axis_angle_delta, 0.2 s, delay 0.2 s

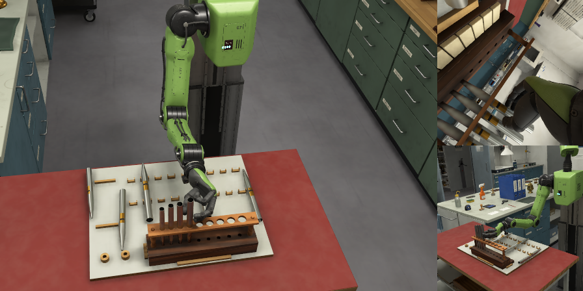R 692 -267 1088, 77 -64 -1, 64 77 -2, 21, tips 14 28 124, 23 64 125, 6 64 125, -9 37 64. Base. Camera 1529 -478 2167, -69 23 -68, 25 97 6

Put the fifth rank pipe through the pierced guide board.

position: -1.5 1.3 1.1; rotation: 0.04 0.14 0.99 0.6; gripper: 2.0; thumb: 0.0 0.1 0.0; index: 0.1 0.0 0.0; middle: 0.0 0.0 0.0; ring: 0.0 0.2 0.2
base: 0.0 0.0 0.0
